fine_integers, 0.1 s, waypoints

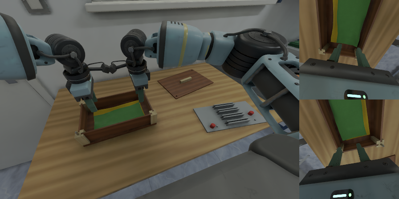R 531 -90 161, -1 0 -100, 100 1 -1, 45. L 534 96 164, 0 1 -100, -100 -1 0, 45. Base. Head -18 45. Camera 188 -25 483, 67 -22 -71, -31 -95 0
53147,-9007,16054,-22073,-22251,109,4547,53416,9614,16358,-22244,22127,118,4522,0,0,0,-3144,7879

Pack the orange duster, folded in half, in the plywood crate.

53066,-9013,16073,-22045,-22259,95,4547,53315,9571,16339,-22262,22102,118,4522,-174,-2101,0,-3216,7843
